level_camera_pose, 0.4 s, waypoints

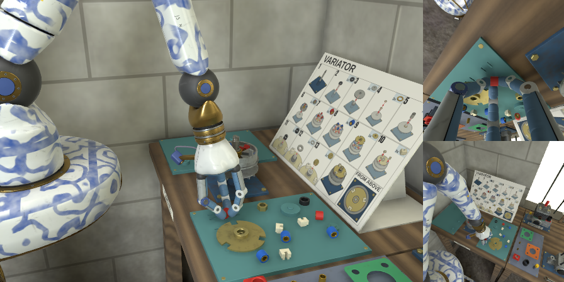R 31 436 664, 22 97 -12, 83 -12 54, 10, tips 0 -14 146, 15 9 147, -7 4 147. Base. Camera 1265, 0 40 92, 100 0 0
R508609416522597488583488554010t500500500i500500500m500500500 B500500500

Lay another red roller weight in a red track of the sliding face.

R508609416522597488583488554000t500506498i492495496m505498496
